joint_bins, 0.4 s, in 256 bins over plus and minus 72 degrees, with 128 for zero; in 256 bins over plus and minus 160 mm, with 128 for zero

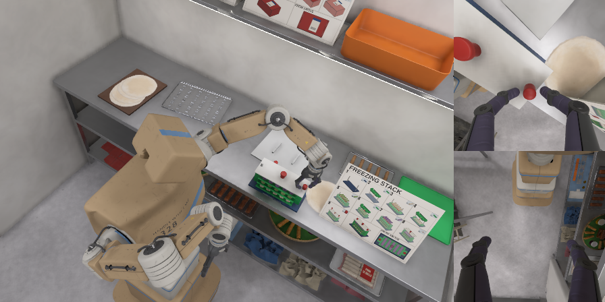R joints 136 -1 -103 107 -62 39 113, 283 -34 242, 0 0 -100, 0 100 0, 126, tips 0 -74 146, 0 74 147. L joints -50 143 13 75 -47 41 -17, 433 507 138, 0 0 -100, 77 64 0, 34, tips 0 26 146, 0 -24 146. Torso joints 531. Base. Camera 466 -457 1414, -27 57 -78, 85 52 9

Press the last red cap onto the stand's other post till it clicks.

128 128 128 128 128 128 128 255 128 128 128 128 128 128 137 127 124 131 123 132 126 73 128 128 128 128 128 128 128 128 128 128
